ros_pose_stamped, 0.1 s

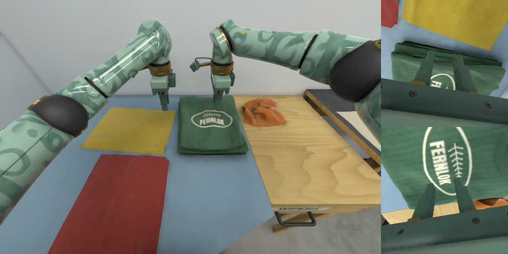R 618 -97 975, 1 -2 -100, 100 -1 1, 32. L 610 94 975, -1 -1 -100, 100 0 -1, 32. Base. Head 0 46. Camera 182 2 1291, 70 0 -72, 0 -100 0
right_pose: {position: {x: 0.6180, y: -0.0971, z: 0.9752}, orientation: {x: 0.710, y: 0.705, z: -0.004, w: 0.011}}
right_gripper: {position: 0.0320}
left_pose: {position: {x: 0.6102, y: 0.0945, z: 0.9747}, orientation: {x: -0.708, y: -0.706, z: 0.005, w: 0.002}}
left_gripper: {position: 0.0320}
base: {forward: 0.0000, left: 0.0000, turn_left: 0.000}
head: {pan: 0.000, tilt: 0.798}

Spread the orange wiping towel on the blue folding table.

right_pose: {position: {x: 0.6184, y: -0.0982, z: 0.9747}, orientation: {x: 0.710, y: 0.705, z: -0.004, w: 0.009}}
left_pose: {position: {x: 0.6106, y: 0.0931, z: 0.9745}, orientation: {x: -0.708, y: -0.706, z: 0.005, w: 0.003}}
base: {forward: 0.0071, left: -0.0419, turn_left: 0.000}
